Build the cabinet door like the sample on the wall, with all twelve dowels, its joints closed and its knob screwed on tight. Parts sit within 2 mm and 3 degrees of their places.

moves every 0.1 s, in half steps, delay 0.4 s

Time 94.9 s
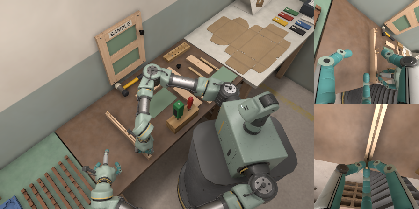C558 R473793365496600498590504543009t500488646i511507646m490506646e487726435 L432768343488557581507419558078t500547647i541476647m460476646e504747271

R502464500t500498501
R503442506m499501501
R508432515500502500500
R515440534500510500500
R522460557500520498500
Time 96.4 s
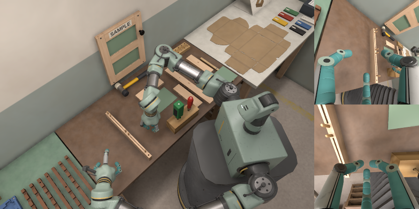C558 R485782402497600498600503501017t500484647i514508646m486509647e508722471 L432768343488557581507419558078t500547647i541476647m460476646e504747271

R554498658502554498500
R554498658502554498500
R554498658500554498500
R555498660500556498500
R555498660502556498500e634548522
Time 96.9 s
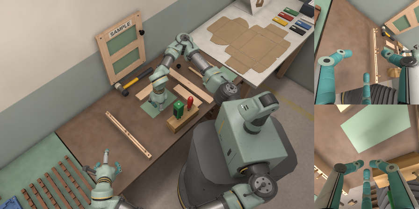C558 R494782431498600498595502467017t500484647i514508646m486509647e538729493 L432768344488557581507419558078t500547647i541476647m460476646e504747271

R555498660502554498500
R554498658502554498500
R554500658502554498500
R555502660502556498500
R555506660502556498500e566514495
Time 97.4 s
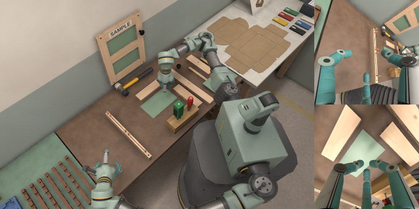C558 R504782463498600498576500435017t500484647i514508646m486509647e567738500 L432768343488557581507419558078t500547647i541476647m460476646e504747271

R555510660502554498500
R553516660502554498500
R553520660502554500500
R552524658502554500500e512504498
R554526658504554499500e498504500
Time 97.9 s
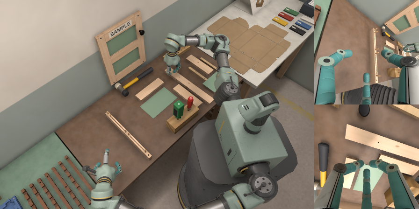C558 R515784498499600498543499410017t500484647i514508646m486509647e584742500 L432768343488557581507419558078t500547647i541476647m460476646e504747271

R554528656504554497500e478504503
R552526652504554497500
R546526643502550498500
R539522622502542500500
R529514593504532499500
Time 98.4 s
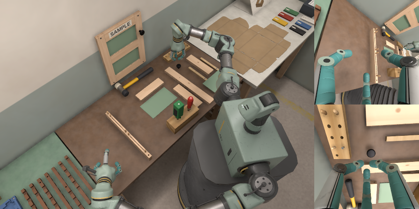C558 R526789530499600498507499400017t500484647i514508646m486509647e588743499 L432768343488557581507419558078t500547647i541476647m460476646e504747271

R520508560504522499500
R510500531
hold
R503496504
hold
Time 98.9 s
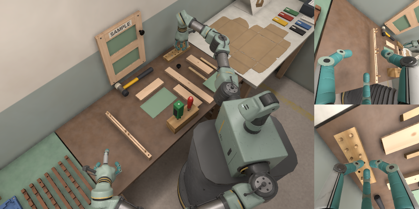C558 R533794553500600499481499402017t500484647i514508646m486509647e579741500 L432768344488557581507419558078t500547647i541476647m460476646e504747271

hold
hold
hold
hold
hold
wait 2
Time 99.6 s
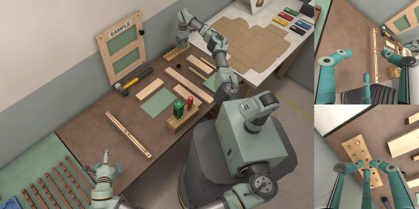C558 R533794555500600500477500403017t500484647i514508646m486509647e577740500 L432768343488557581507419558078t500547647i541476647m460476646e504747271

R501496496
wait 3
R503512495
R503526494500500502500
R503536494
R501536496t500505500i497498501m504497500
R502524498m505497500
R502512498t500505500i496497500
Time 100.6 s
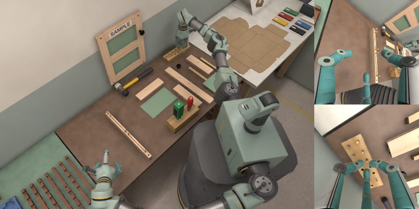C558 R533796555500600500477500403017t500484647i514508646m486509647e578741500 L432768343488557581507419558078t500547647i541476647m460476646e504747271

Rt500503499i497498498m504498498
R504494497t500507497i491495495m508495495e496506499
R504476497t500501500i499499500m501499500e494498501
R502454498e492490501
R499432490t500503498i496498498m504498498e496476503
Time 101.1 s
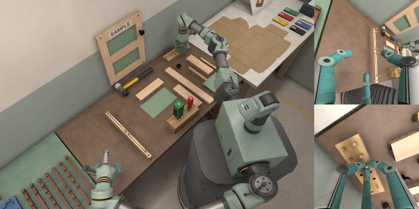C558 R533801555500600500477500403008t500489647i511506647m490506647e579743500 L432768343488557581507419558078t500547647i541476647m460476646e504747271

R495422477500498500500t500506496i492496495m508495495e506470501
R489434451500488500500t500505497i495497496m506497496e522474501
R482452426500476500500t500503499i496498498m505498498e538484497
R473464393500462500500t500505498i493496496m507496496e544498496
R465468366500454500500t500507497i491495495m509495495
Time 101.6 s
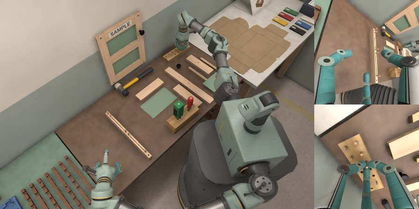C558 R533794554499600500477500403005t500490646i509505646m491505646e579741500 L432768344488557581507419558078t500547647i541476647m460476646e504748271

R458466346500450500500
R457466336500448500500t500506497i492495496m508496495
R456468332498448500500t500505497i493496496m507496496e500498500
R456470330498446500500e484502502
R456474330498446500500t500505498i494496497m506496497e466500505
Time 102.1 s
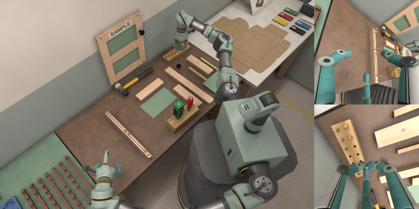C558 R528785537499600500497500400003t500491646i509505646m492505646e588739500 L432768343488557581507419558078t500547647i541476647m460476646e504747271

R454476331498446500500i493496496m507496496e452496507
R454480331498446500500e430496506
R454484331498446498500
R454490331498446500500i494497497m506497497
R454494331500446500500t500504498i495497497
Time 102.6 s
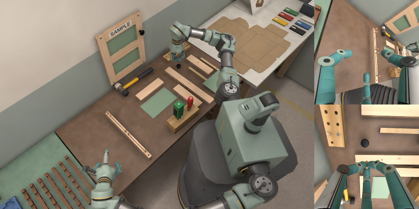C558 R519780504499600501533501406004t500490646i509505646m492505646e586739500 L432768343488557581507419558078t500547647i541476647m460476646e504747271

R454496331498446500500m505498497
R456496330498446500500t500503498i496497498
R456496330498446500500
R456496330498446500500
R454496331498448500500t500505498i493497497m506497497e332460443
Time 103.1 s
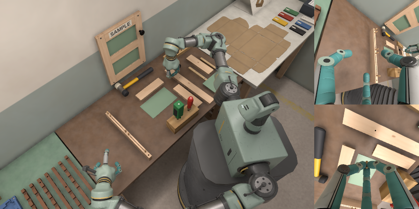C558 R509778471500600501565501424004t500491646i509505646m492505646e568736500 L432768343488557581507419558078t500547647i541476647m460476646e504747271

R454496331498448500500t500506497i492496495m507496496e330460427
R454496331500448500500
R456498330500446500500
R456498330498446500500i493496496
R456498330498446500500i492496496m508495495
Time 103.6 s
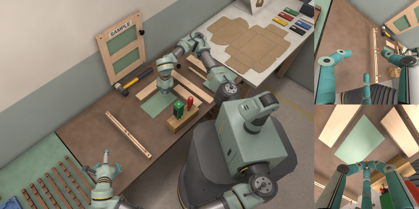C558 R500778438500600500588500452004t500490646i509505646m492505646e537729492 L432768343488557581507419558078t500547647i541476647m460476646e504747271

R454496331498446500500
R454498331498446500500
R456498330498448500500
R456498332498448500500
R459498340498450502500
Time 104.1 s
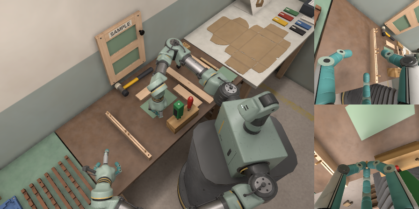C558 R490778405500600501599500487003t500491646i509505645m492505645e506724469 L432768343488557581507419558078t500547647i541476647m460476646e504747271

R463502354500452502500
R473524391500456502500
R482546430500462502500
R491558467498474500500
R498556488
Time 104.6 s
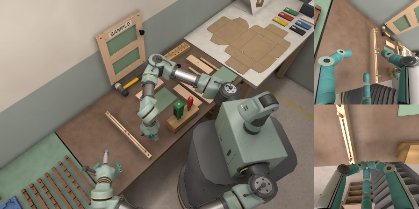C558 R481778372500600500597500523003t500491646i509505645m492505645e489721438 L432768343488557581507419558078t500547647i541476647m460476646e504747271

R502538498
hold
R502506500
hold
hold
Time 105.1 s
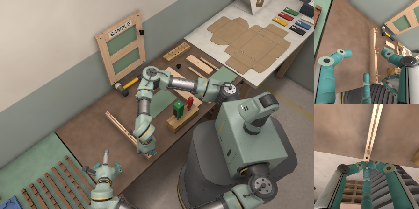C558 R478788360500600500591500542003t500491646i509505645m492505645e486726430 L432768343488557581507419558078t500547647i541476647m460476646e504747271

hold
hold
hold
hold
hold
hold
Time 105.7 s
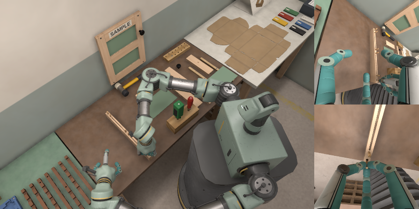C558 R477789360500600500591500542003t500491646i509505645m492505645e486727430 L432768343488557581507419558078t500547647i541476647m460476646e504747271

hold
hold
R502498502
R503498504i492495495m508496496
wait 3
R504506499
R504512499502500500500
R504518499
R502518500
R502518500
R502516500
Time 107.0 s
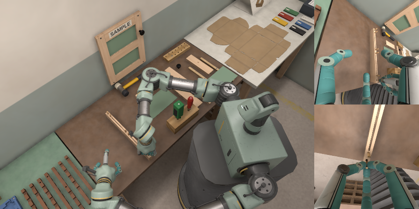C558 R478790360500600500591500542003t500491646i509505645m492505646e486728430 L432768343488557581507419558078t500547647i541476647m460476646e504747271

hold
R502508502
Rt500506497m509496495
Ri491495495
Rm509495495
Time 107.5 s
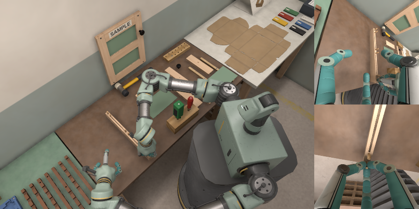C558 R478793360500600501591500542003t500491646i509505645m492505646e486730430 L432768343488557581507419558078t500547647i541476647m460476646e504747271

hold
Rt500507497m510495495
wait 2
Rt500503498i495497497m505497497
Rt500499500i500499500m500499500
Rt500498500i501501500m499501500
Rt500497500i502501500m498501500
Rt500497500i503502500m497502500
hold
Ri501500500
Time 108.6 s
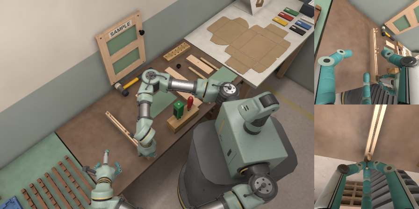C558 R478793360500600501591500542005t500490646i509505645m491505646e486730430 L432768343488557581507419558078t500547647i541476647m460476646e504747271

Rt500498500i501501500m498501500
R502484500t500498500i501501501 Lt500491500i493504500m507505501
R502462500t500498500i502501501m498501500 Lt500488500i490506500m510506501
R503440504500498500500t500498501 Lt500488499i490506500m510506500
R506428513500496500500 Lt500492500i490506500m510506500
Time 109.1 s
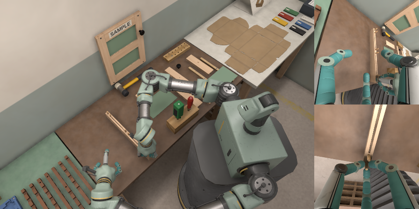C558 R478794360500600501591499542012t500486646i512507645m488507646e486730430 L432768343488557581507419558078t500547647i541476647m460476646e504747271

R509430533500486500500t500490501i508505501m492505501 Lt500494500i496503500m505503500
R512442559500472500500t500483500i515509501m485509501 Lt500495500i496503500m504503500
R516452589500456500500t500478500i521512501m479512501 Lt500496499i496502499m504503499
R521458620500440500500t500474500i524514500m476514500 Lt500492498i490506497m510506497
R520462643500432500500t500479500i519511500m481511500 Lt500499500i499500500m501500500
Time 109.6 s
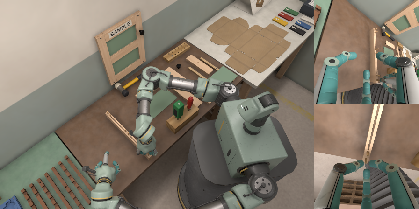C558 R478784362500600501589500545019t500482647i515509646m485509646e487724431 L432768343488557581507419558049t500533647i528483647m472484647e504747271

R518470657500426500500i512507499m488507499 Lt500501501i501499501
R513480664500424500500
R507488665500422498500
R503498665502422498500 Lt500501500
R501508665502422500500 Lm499500500
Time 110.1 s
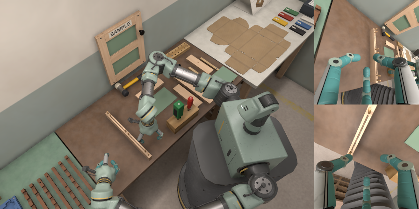C558 R481776385499600500566500575084t500449647i542525647m457525647e497717453 L432768343488557581507419558039t500528646i524486646m477486646e504747271

R497516664502422500500
R494526662500422500500
R492532661500422500500
R492540661500422500500
R490542659502422500500
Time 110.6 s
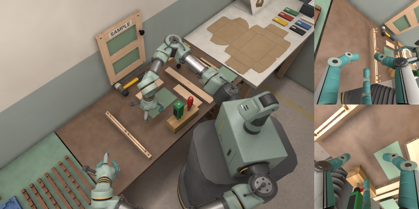C558 R481776418500600500520500598088t500448647i545526647m455526646e517717478 L432768343488557581507419558043t500530647i525485647m474485647e504747271

R490546659502420500500
R491544653502424500500
R492542645502428502500
R493534624502438502500
R495526596502452502500
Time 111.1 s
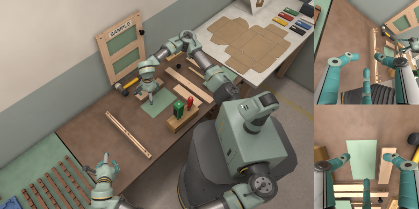C558 R478785453500600500463500593088t500448647i545526647m455526646e536725491 L432768343488557581507419558043t500530647i525485647m474485647e504747271

R498514561502468500500
R500506532
hold
hold
hold
